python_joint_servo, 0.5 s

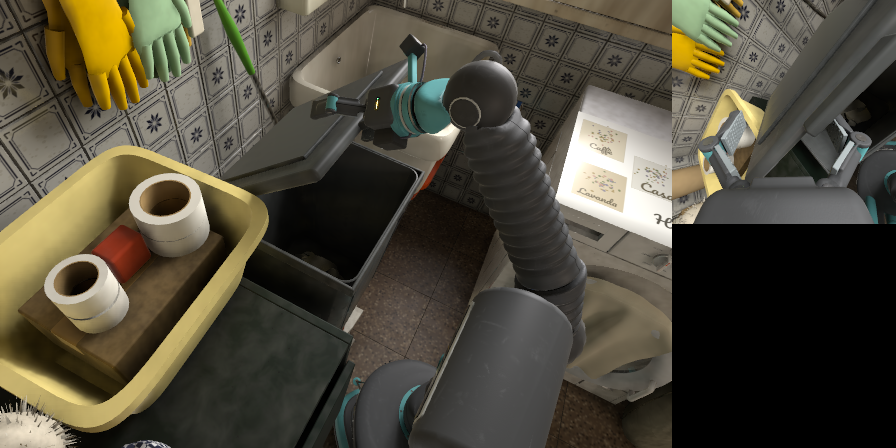R joints -37 -9 52 -2 84 47, 379 228 654, 66 45 -60, 4 -82 -57, 96. Torso joints 137. Camera -107 417 1066, 57 -24 -79, -29 -95 8
arm.servo_j([-0.639, -0.156, 0.902, -0.032, 1.470, 0.819])
arm.gripper.move(0.096)
torso.move(0.137)

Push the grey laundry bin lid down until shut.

arm.servo_j([-0.454, -0.415, 1.381, 0.135, 1.348, 1.022])
